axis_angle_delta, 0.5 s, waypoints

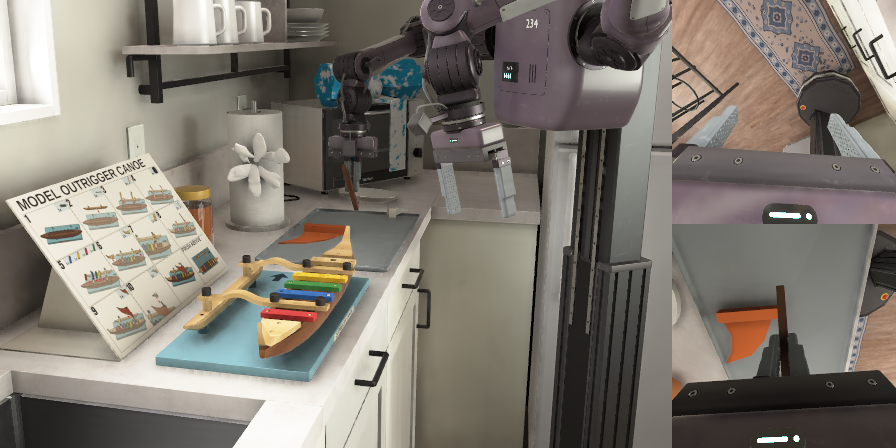R 351 -367 124, 5 8 -100, -82 57 0, 9. L 424 345 234, -18 13 -98, 19 -97 -16, 110. Base. Camera 997 1297 487, -33 -91 -25, -94 34 0

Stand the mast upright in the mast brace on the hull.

right position: 0.1 0.3 0.1; rotation: -0.82 0.57 0.01 0.5; gripper: 0.0
left position: 0.2 0.3 -0.1; rotation: -0.63 0.48 -0.61 0.4
base: 0.1 0.1 0.0
